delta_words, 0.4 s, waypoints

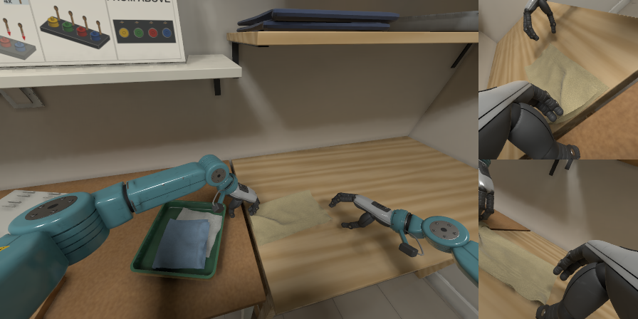R 344 485 315, -44 86 25, -32 -41 85, 54, tips 15 12 124, 21 81 125, 4 82 125. L 10 487 321, -12 99 -4, -95 -13 -29, 52, tips 15 -14 124, 21 -80 125, 4 -81 126. Base. Head -12 38. Camera 536, 0 62 79, 100 0 0

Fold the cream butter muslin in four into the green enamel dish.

R left 9 up 21 near 8 tipnear 1 ccw 11 tipright 5 open 1t500500500i500500500m500500500 L right 5 up 6 away 6 tipright 1 open 2t500501500i500499500m500500500 B500500500 E499500
